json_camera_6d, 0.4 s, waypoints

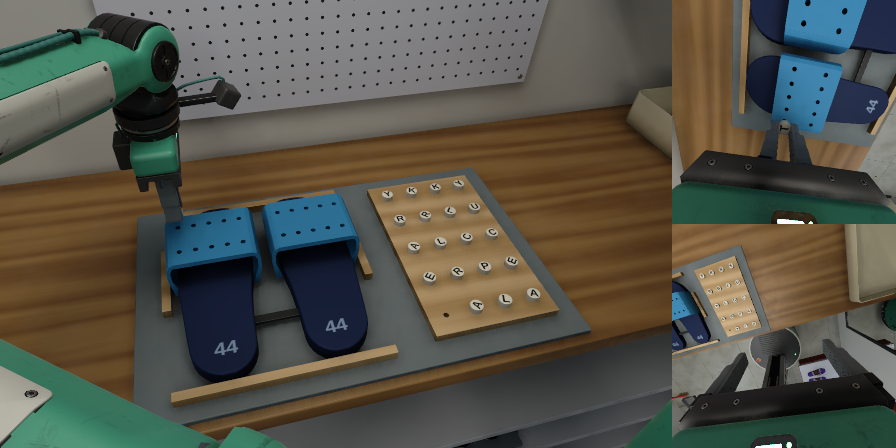R 414 -207 471, -2 72 69, 99 -9 13, 110. L -212 -23 665, -2 72 69, 25 67 -70, 15. Camera 565, 3 -72 -69
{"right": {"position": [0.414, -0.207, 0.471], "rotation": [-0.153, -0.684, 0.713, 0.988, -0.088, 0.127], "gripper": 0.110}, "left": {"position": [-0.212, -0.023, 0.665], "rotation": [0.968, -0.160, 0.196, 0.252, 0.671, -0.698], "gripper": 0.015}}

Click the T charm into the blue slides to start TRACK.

{"right": {"position": [0.415, -0.207, 0.471], "rotation": [-0.153, -0.684, 0.713, 0.988, -0.088, 0.128], "gripper": 0.110}, "left": {"position": [-0.214, -0.018, 0.667], "rotation": [0.968, -0.159, 0.195, 0.251, 0.671, -0.698], "gripper": 0.000}}
